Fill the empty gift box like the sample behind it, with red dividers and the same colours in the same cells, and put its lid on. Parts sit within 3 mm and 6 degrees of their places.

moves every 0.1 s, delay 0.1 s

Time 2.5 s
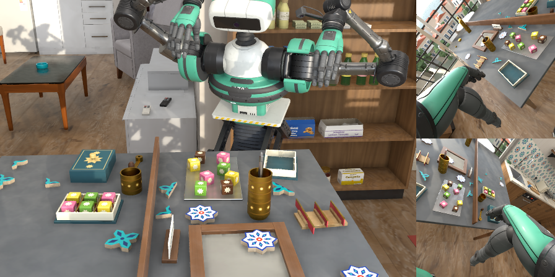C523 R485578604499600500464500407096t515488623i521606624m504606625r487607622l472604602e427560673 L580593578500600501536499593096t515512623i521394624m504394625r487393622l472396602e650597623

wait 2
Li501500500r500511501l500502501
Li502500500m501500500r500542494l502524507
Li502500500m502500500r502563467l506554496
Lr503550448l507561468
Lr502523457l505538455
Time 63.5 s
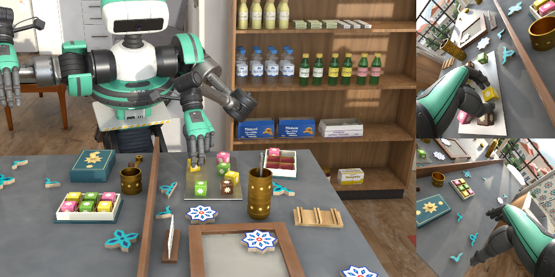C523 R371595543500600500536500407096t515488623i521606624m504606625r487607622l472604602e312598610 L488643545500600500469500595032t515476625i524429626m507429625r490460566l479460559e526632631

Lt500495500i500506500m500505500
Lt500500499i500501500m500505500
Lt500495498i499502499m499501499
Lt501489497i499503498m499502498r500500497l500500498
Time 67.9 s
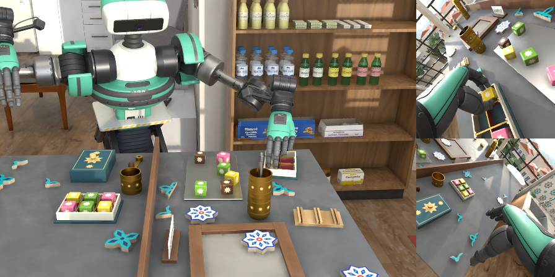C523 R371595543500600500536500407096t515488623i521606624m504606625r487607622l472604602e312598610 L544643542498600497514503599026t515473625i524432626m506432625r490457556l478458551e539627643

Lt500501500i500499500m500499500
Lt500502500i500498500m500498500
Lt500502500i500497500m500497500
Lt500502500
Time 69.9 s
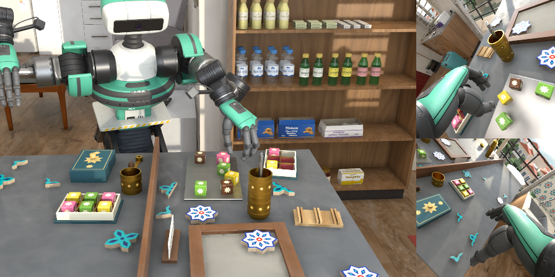C523 R371595543500600500536500407096t515488623i521606624m504606625r487607622l472604602e312599610 L517630526500600500418500558033t515478625i524430626m506430625r490460566l479461559e518615619

L493513496500492500500
L499510499
Lr500499500
hold
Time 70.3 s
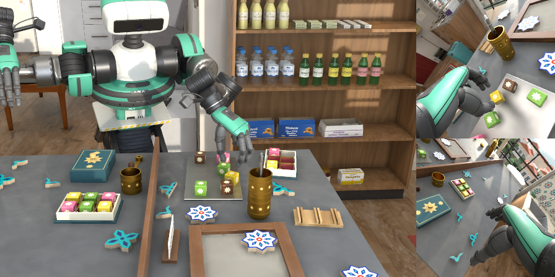C523 R371595543500600500536500407096t515488623i521606624m504606625r487607622l472604602e312599610 L514634524500600500412500548033t515478625i524430626m506430625r490460566l479461559e511614615

L500499500500500500500
hold
hold
L500506501t500504500i500496500m500496500
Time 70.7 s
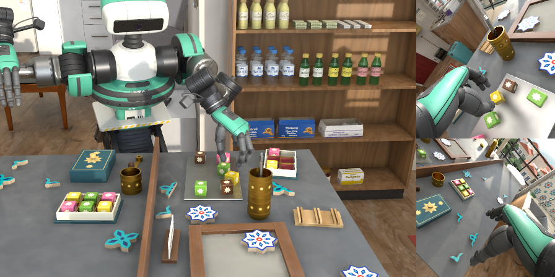C523 R371595543500600500536500407096t515488623i521606624m504606625r487607622l472604602e312599610 L514634524500600500412500548033t515478625i524430626m506430625r490460566l479461559e511614615

L499512501
L499516500
L500516500
L500515500
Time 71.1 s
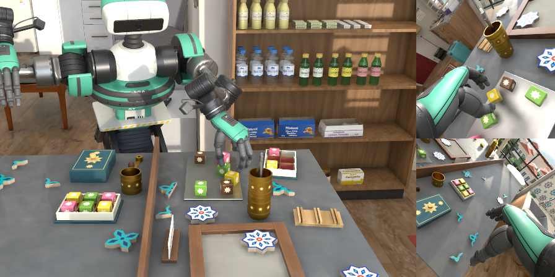C523 R371595543500600500536500407096t515488623i521606624m504606625r487607622l472604602e312599610 L514640524500600500412500548040t515481625i524426626m506426625r490460566l479461559e511617616

L500512500
L500507501
hold
hold
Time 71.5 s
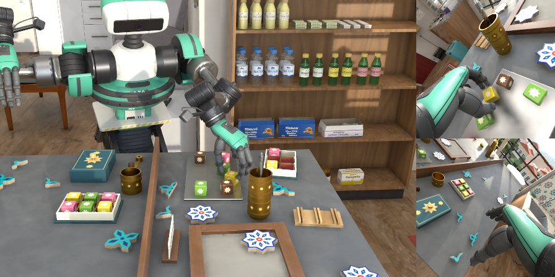C523 R371595543500600500536500407096t515488623i521606624m504606625r487607622l472604602e312599610 L514643524500600500412500548040t515481625i524426626m506426625r490460566l479461559e512619616

L500500500
Lt500495500i500504500m500503500
Lt500493500i500506500m500505500
Li500506500
Lt500494500i500507500m500505500
Lt500495500i500507500m500505500
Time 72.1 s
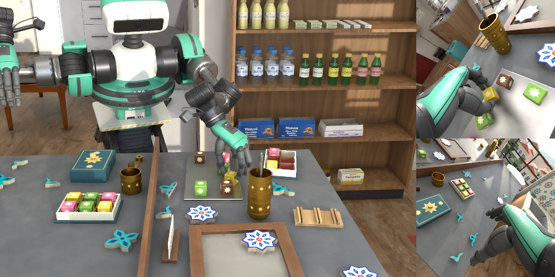C523 R371595543500600500536500407096t515488623i521606624m504606625r487607622l472604602e312599610 L514643524500600500412500548029t515475625i524431626m506430625r490460566l479461559e511619616

Lt500500499i500502499m500505500
Lt500495499i499503499m500501500
Lt501490498i499504499m500501499r500500498l500499498
Lt501488498i499505499m500501499r500500497l501500497
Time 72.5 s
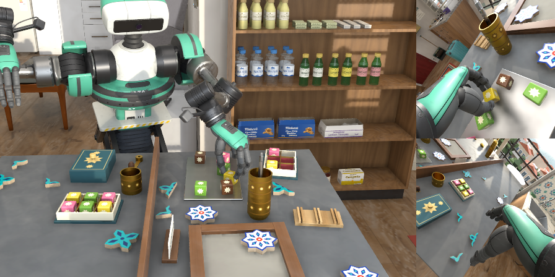C523 R371595543500600500536500407096t515488623i521606624m504606625r487607622l472604602e312599610 L514643524500600500412500548027t515475625i524434626m506433626r490460566l479461559e511619616

Li499506498m500504498l501500497
Li499507498r500500497l501500497
Lr500500497
Ll500500498
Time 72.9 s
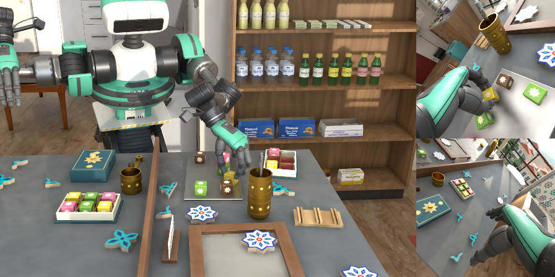C523 R371595543500600500536500407096t515488623i521606624m504606625r487607622l472604602e312599610 L514643524500600500412500548026t515474625i524434626m506432625r490460562l479461556e511619616

L500498500r500500497l500500498
L500490500
L501481501r500499497l500499498
L505471505500504500500
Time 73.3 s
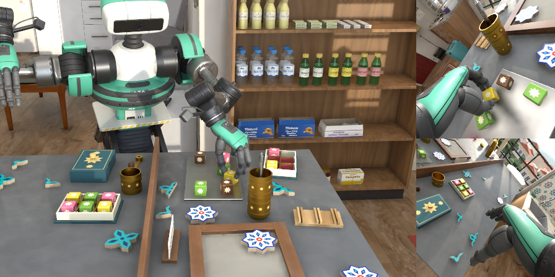C523 R371595543500600500536500407096t515488623i521606624m504606625r487607622l472604602e312599610 L514642524500600500412500548026t515474625i524434626m507433625r490460559l479461553e511618616

L512468511500510500500
L524475520500519500500r499499499l500499499e538501521
L535488529500527500500
L541497534500532500500
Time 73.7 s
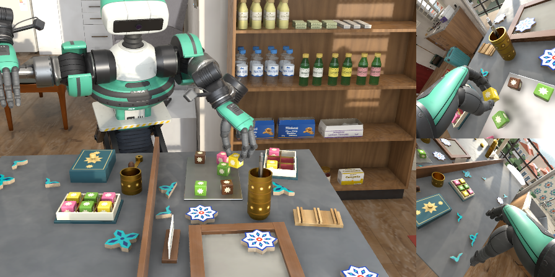C523 R371595543500600500536500407096t515488623i521606624m504606625r487607622l472604602e312599610 L519631528500600500420500560026t515474625i524434626m507433625r490459557l479460552e519616620

L542499535500534500500r500498499l500499499
L541500535500534500500
L540500534500533500500
L540500534501533500500
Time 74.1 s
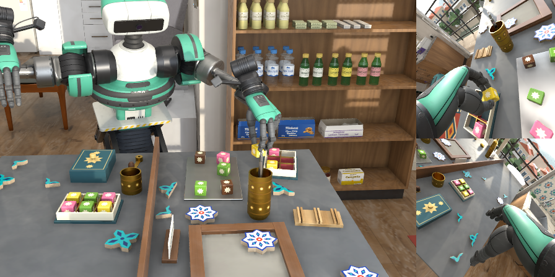C523 R371595543500600500536500407096t515488623i521606624m504606625r487607622l472604602e312599610 L537630544500600500460500592026t515474625i524434626m507433625r490457556l478458551e540623642

L540500533501532500500
L539501532500530500500
L534503528500527500500
L523509519500519500500
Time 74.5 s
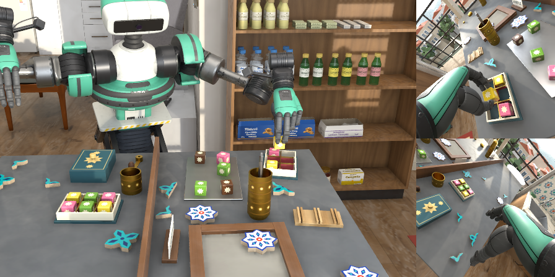C523 R371595543500600500536500407096t515488623i521606624m504606625r487607622l472604602e312599610 L551630556500600500498500600026t515474625i524434626m507433625r490457556l478458551e546623652

L511514509500510500500
L503512503
L501504501
hold
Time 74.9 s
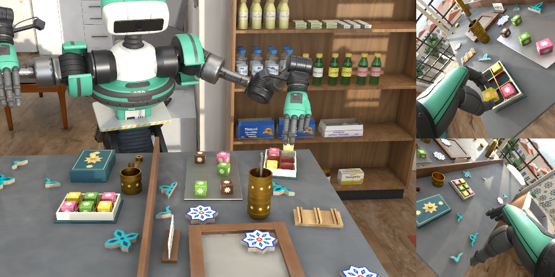C523 R371595543500600500536500407096t515488623i521606624m504606625r487607622l472604602e312599610 L558635561500600500517500599026t515474625i524434626m507433625r490457556l478458551e547624656

hold
L499505499501498500500
L499511498502496501500
L499515498501496501500
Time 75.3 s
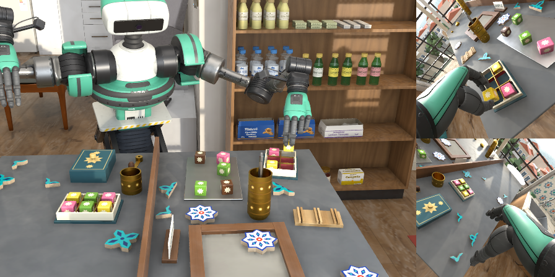C523 R371595543500600500536500407096t515488623i521606624m504606625r487607622l472604602e312599610 L557637561500600501514499599026t515474625i524434626m507433625r490457556l478458551e547625656

L500515499
L500514500e501503506
L500512501
L500507501
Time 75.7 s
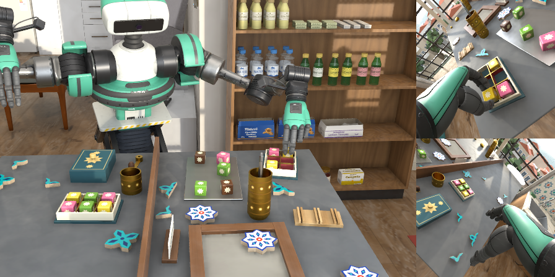C523 R371595543500600500536500407096t515488623i521606624m504606625r487607622l472604602e312599610 L557642560499600501512499599026t515474625i524434626m507433625r490457556l478458551e547627658

hold
hold
Lt501492498i500504499m499503499
Lt500497500i500501500m500501500
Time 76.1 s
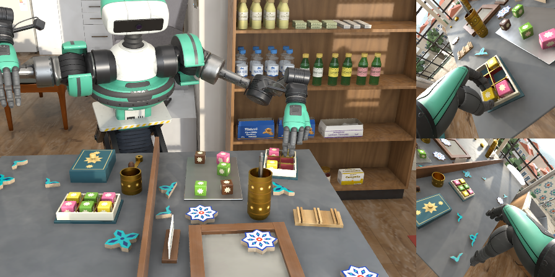C523 R371595543500600500536500407096t515488623i521606624m504606625r487607622l472604602e312599610 L557643560499600501512499599026t515474625i524434626m507433625r490457556l478458551e547627659

Lt500501500i500499500m500499500
Lt500501500i500499500
Lt500502500i500498500m500498500
Lt500502500i500497500m500497500
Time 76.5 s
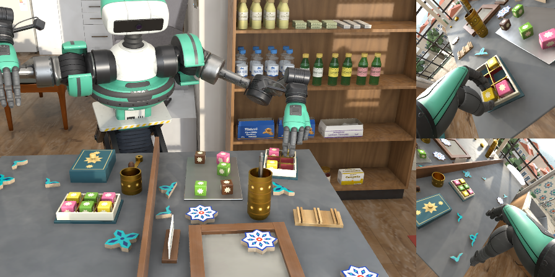C523 R371595543500600500536500407096t515488623i521606624m504606625r487607622l472604602e312599610 L557643560499600501512499599029t514476625i524433626m506431625r490457556l478458551e547627659

Lt500502500i500496500
Lm500499500
Li500497500
Li500499500m500501500
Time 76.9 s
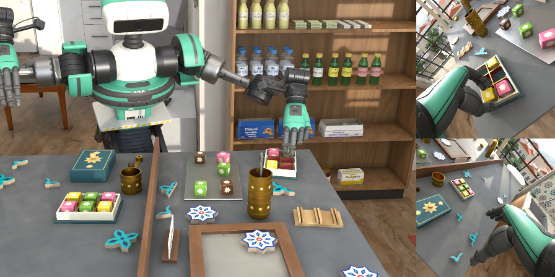C523 R371595543500600500536500407096t515488623i521606624m504606625r487607622l472604602e312599610 L557643560499600501512499599034t514478625i524429625m506429625r490457556l478458551e547627659

L500498500i500501500
L499490500i500501500
L495480499500501500500r500501502l500501501
L480475498500505500500m500499500r500503503l500502504
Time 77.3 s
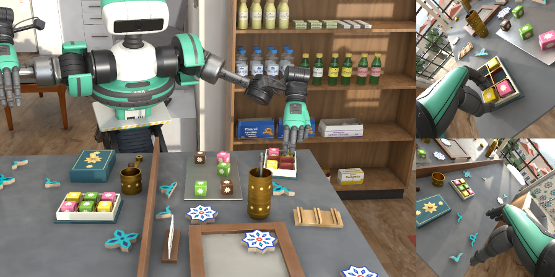C523 R371595543500600500536500407096t515488623i521606624m504606625r487607622l472604602e312599610 L557641560499600501512499599033t514478625i524429625m506430625r490457556l478458551e547627658

L463476497500509500500r500503505l501503504
L449483495500513500500t501499499r500501506l501501505
L442489495500515500500
L439493494499516500500r500501503l500500502
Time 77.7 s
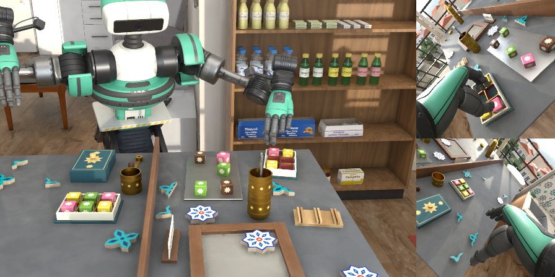C523 R371595543500600500536500407096t515488623i521606624m504606625r487607622l472604602e312599610 L541633559500600501526499597033t515477624i524429625m506429625r490460562l478461556e546625654

L439494495499516500500r500500502l500500502
L441495495500515500500r500500502
L447497495500514500500l501500502
L463505496500510500500r500500501
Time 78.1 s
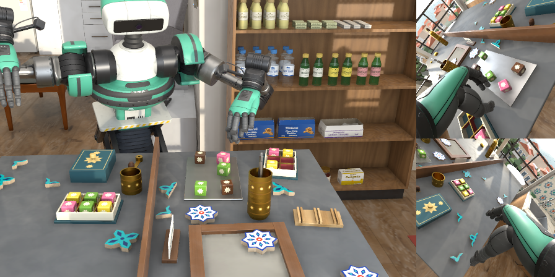C523 R371595543500600500536500407096t515488623i521606624m504606625r487607622l472604602e312599610 L515630556501600500548499588033t515477624i524429625m506429625r490460565l478461559e540627645

L481512498r500500501
L494511500
hold
L500500500499501500500
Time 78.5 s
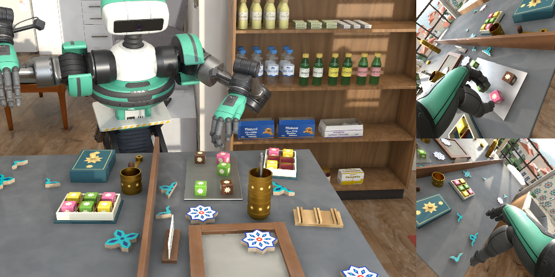C523 R371595543500600500536500407096t515488623i521606624m504606625r487607622l472604602e312599610 L510634555500600500552500586033t515477624i524429625m506429625r490460566l479461559e539629644

hold
hold
L500505500t500504500i500497500m500497500
L501512500501500501500i500496500m500496500
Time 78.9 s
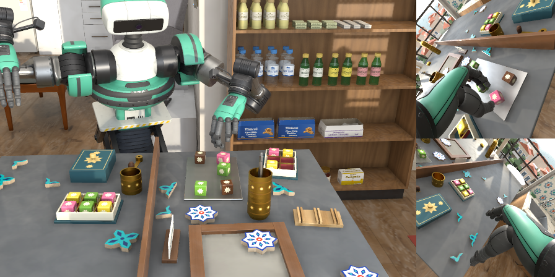C523 R371595543500600500536500407096t515488623i521606624m504606625r487607622l472604602e312599610 L509635555501600499553500585034t515478624i524429625m506428625r490460566l479461559e539629644

L501516500
L501516500
L500514500
L500512500
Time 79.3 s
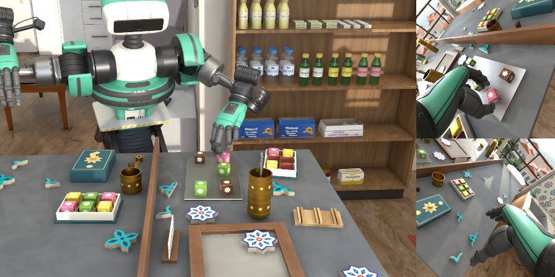C523 R371595543500600500536500407096t515488623i521606624m504606625r487607622l472604602e312599610 L510641555500600501553500585040t515481624i524425625m506425625r490460566l479461559e539632646

L500507500
hold
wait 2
Lt500495500i500505500m500504500
hold
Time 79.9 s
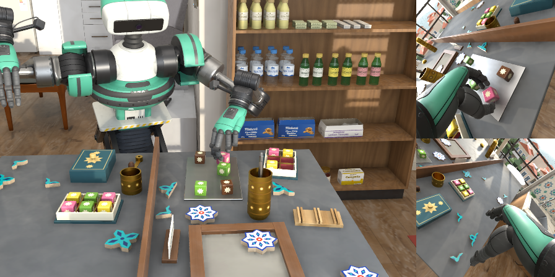C523 R371595543500600500536500407096t515488623i521606624m504606625r487607622l472604602e312599610 L510643555500600500553500585040t515481624i524425626m506425625r490460566l479461559e539633647

Li500505500m500504501
Lt500497500i500506500m500504500
Lt500497500i500506500m500505500
Li500506500m500505500
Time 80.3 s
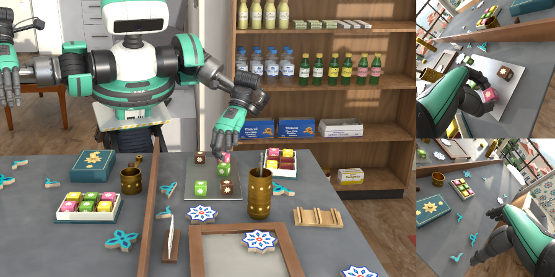C523 R371595543500600500536500407096t515488623i521606624m504606625r487607622l472604602e312599610 L510643555500600500553500585030t515476624i524432626m506430625r490460566l479461559e539633647

Lt500502500i500500499m500505500
Lt500497499i499503499m500501499
Lt501492499i499504499m500501499r500500498l500500498
Lt501489498i499505499m500501499r500500497
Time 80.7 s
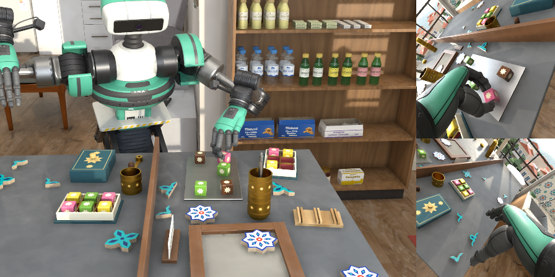C523 R371595543500600500536500407096t515488623i521606624m504606625r487607622l472604602e312599610 L510643555500600500553500585027t515477624i524435625m506434625r490460566l479461559e539633647

Lm500503499l501500497
Li499506499r500500497
Lr500500497l501499498
Lr500500497l500500498
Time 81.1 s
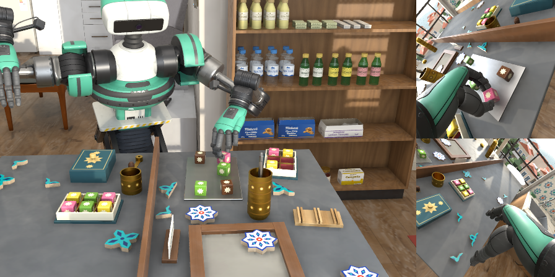C523 R371595543500600500536500407096t515488623i521606624m504606625r487607622l472604602e312599610 L510643555500600500553500585026t515475624i524435626m507433625r490460562l479461556e539633647

hold
L500496500r500500497l500500498
L500487500e502492498
L503477499
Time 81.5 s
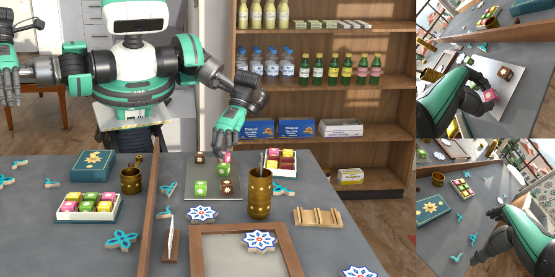C523 R371595543500600500536500407096t515488623i521606624m504606625r487607622l472604602e312599610 L510642555500600500553500585026t515475624i523435626m507433625r490460559l479460554e539633646

L509468498500498500500r500499498l500499498
L520470493500495500500
L536481488500491500500
L547492484500488500500r499499499l500499499
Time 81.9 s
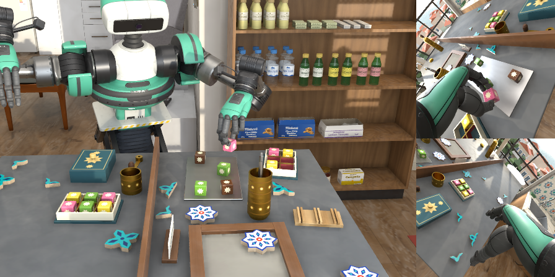C523 R371595543500600500536500407096t515488623i521606624m504606625r487607622l472604602e312598610 L518630552500600500547500588026t515475624i523435626m507433625r490459557l478459552e540625643

L552498483500487500500
L552498482499487499500
L552499482499487499500i500506498r500498499
L549500483500487499500
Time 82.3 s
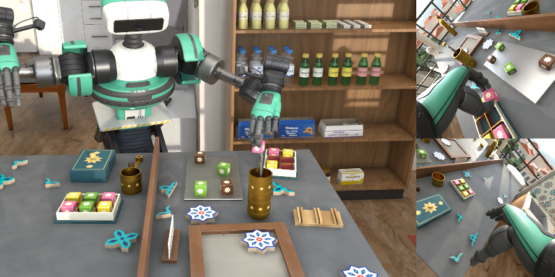C523 R371595543500600500536500407096t515488623i521606624m504606625r487607622l472604602e312599610 L536630546499600500532500595026t515475624i523435626m507433625r490458556l478458551e540622641

L545502484500488499500
L535507488500491499500
L521512493499495499500
L509512497
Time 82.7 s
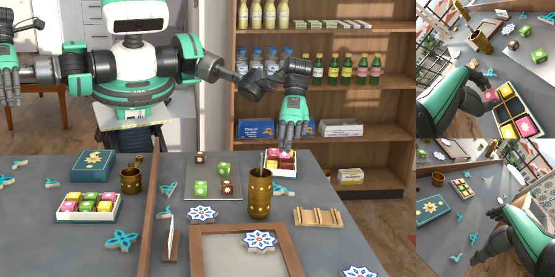C523 R371595543500600500536500407096t515488623i521606624m504606625r487607622l472604602e312598610 L553632541499600501518499598026t515475624i524435625m507433625r490457556l478458551e538616637

L503507499499499499500
hold
hold
L499505499500497501500
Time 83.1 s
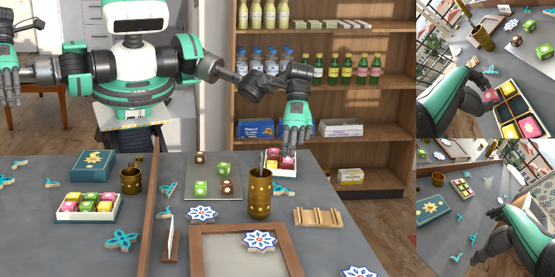C523 R371595543500600500536500407096t515488623i521606624m504606625r487607622l472604602e312598610 L554634540500600500517500599026t515475624i524435625m507433625r490457556l478458551e538617637

L499511498499494501500
L499515498499494501500
L500515499
L500514500
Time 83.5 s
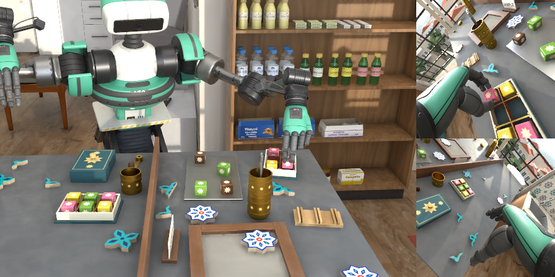C523 R371595543500600500536500407096t515488623i521606624m504606625r487607622l472604602e312598610 L554639539499600499510501599026t515475624i524435625m507433625r490457556l478458551e538620638

L500512500
L500507500
hold
hold
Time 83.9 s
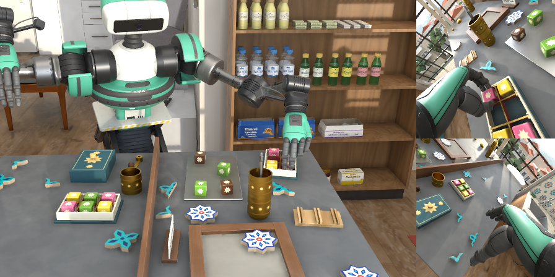C523 R371595543500600500536500407096t515488623i521606624m504606625r487607622l472604602e312598610 L554643539499600499510501599026t515475624i524435625m507433625r490457556l478458551e538622639

Lt501494499i499504499
Lt500498500i500501500m500501500
Lt500501500i500499500m500499500
Lt500501500i500499500m500498500
Lt500502500i500498500m500498500
Li500498500m500498500
hold
Li500497500m500498500r500502504l500501503
L500498500t500499500r500501504
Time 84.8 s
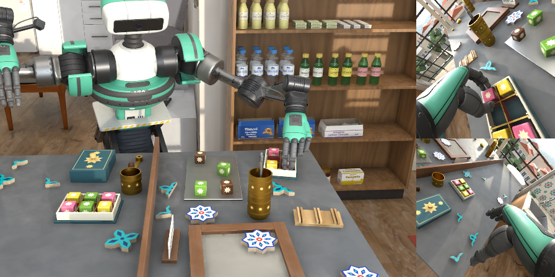C523 R371595543500600500536500407096t515488623i521606624m504606625r487607622l472604602e312598610 L554643539499600499510501599032t515478624i524431626m507430625r490457557l478459551e538622639

L499491500r500502507l501502506
L497482499i499499500r500500504
L485476494r500500503l500500503
L471477487r500500502l500500502
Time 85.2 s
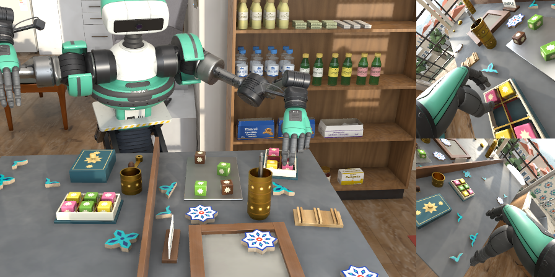C523 R371595543500600500536500407096t515488623i521606624m504606625r487607622l472604602e312598610 L552637538499600499510501599033t515477624i524429626m507429625r490459563l479461557e538620637

L458483481501499500500r500500502l500500502
L451491477e485494482
L448495476r500501501
L448496476r500501501
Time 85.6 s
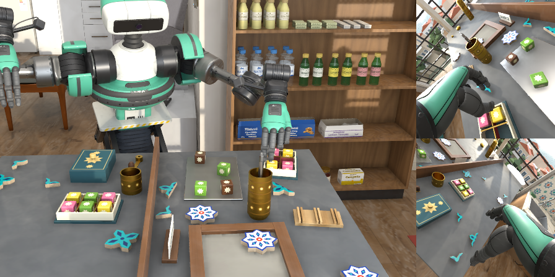C523 R371595543500600500536500407096t515488623i521606624m504606625r487607622l472604602e312599610 L536633531499600500509500600033t515477624i523429626m507429625r490459565l478461559e534617632

L448495476
L448495476499499499500r500500501
L448496476
L448496476
